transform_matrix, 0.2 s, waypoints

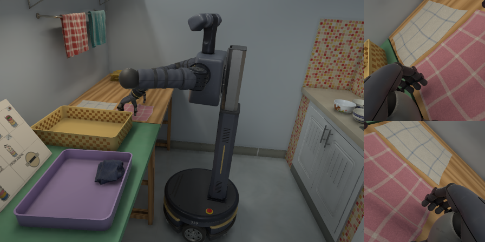R 504 -83 37, 1 0 -100, 97 23 1, 64, tips 15 7 125, 21 86 125, 4 86 125, -13 87 121, -28 89 109. L 483 120 37, 1 0 -100, -100 2 -1, 64, tips 15 -7 125, 21 -86 125, 4 -86 125, -12 -87 122, -27 -88 109. Base. Camera -124 1442 679, 18 -88 -43, -97 -23 5
right matrix: -0.231 0.973 0.009 0.504 0.973 0.231 0.002 -0.083 0.000 0.010 -1.000 0.037; gripper: 0.064; thumb: 0.015 0.007 0.125; index: 0.021 0.086 0.125; middle: 0.004 0.086 0.125; ring: -0.013 0.087 0.121; little: -0.028 0.089 0.109
left matrix: -0.021 -1.000 0.006 0.483 -1.000 0.021 0.003 0.120 -0.004 -0.006 -1.000 0.037; gripper: 0.064; thumb: 0.015 -0.007 0.125; index: 0.021 -0.086 0.125; middle: 0.004 -0.086 0.125; ring: -0.012 -0.087 0.122; little: -0.027 -0.088 0.109
base: 0.000 0.000 0.000

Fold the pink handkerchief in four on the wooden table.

right matrix: -0.215 0.976 0.009 0.501 0.977 0.215 0.002 -0.084 0.000 0.009 -1.000 0.021; thumb: 0.015 0.008 0.125
left matrix: -0.034 -0.999 0.009 0.483 -0.999 0.034 0.001 0.120 -0.001 -0.009 -1.000 0.021; little: -0.028 -0.088 0.109
